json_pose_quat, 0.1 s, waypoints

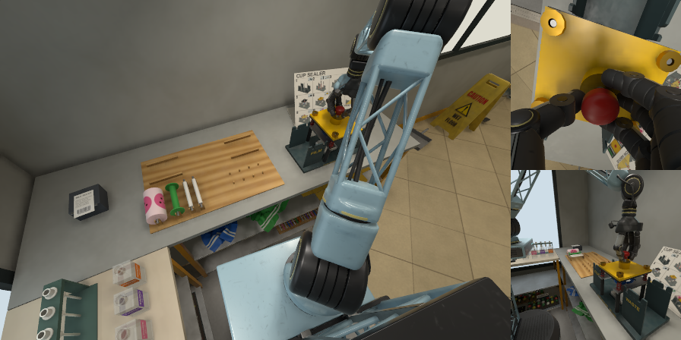R 644 -458 261, -1 0 -100, 95 32 -1, 36, tips 0 -23 174, 30 15 175, 0 36 181, -30 14 175. Base. Head -19 53. Camera 11 178 888, 57 -20 -80, -33 -94 0
{"arm": {"position": [0.644, -0.458, 0.261], "rotation": [0.005, -0.582, -0.813, 0.003], "gripper": 0.036, "thumb": [0.000, -0.023, 0.174], "index": [0.030, 0.015, 0.175], "middle": [0.000, 0.036, 0.181], "ring": [-0.030, 0.014, 0.175]}, "base": [0.000, 0.000, 0.000], "head": [-0.335, 0.927]}

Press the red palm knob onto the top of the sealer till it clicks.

{"arm": {"position": [0.645, -0.457, 0.261], "rotation": [0.002, -0.583, -0.813, 0.002], "thumb": [0.000, -0.022, 0.173], "index": [0.030, 0.016, 0.175], "middle": [0.000, 0.037, 0.180], "ring": [-0.030, 0.015, 0.175]}}
